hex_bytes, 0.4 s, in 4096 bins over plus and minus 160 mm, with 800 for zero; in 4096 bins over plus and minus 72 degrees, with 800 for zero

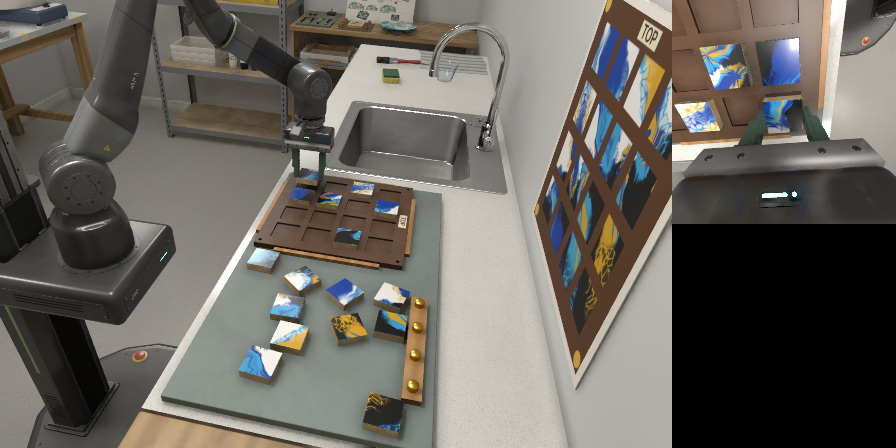R -39 581 1030, 0 100 0, -98 0 20, 51. Base. Camera 642, 3 58 82, 100 -5 0

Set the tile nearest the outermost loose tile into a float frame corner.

7FF7FE8A6800800800A39800800800
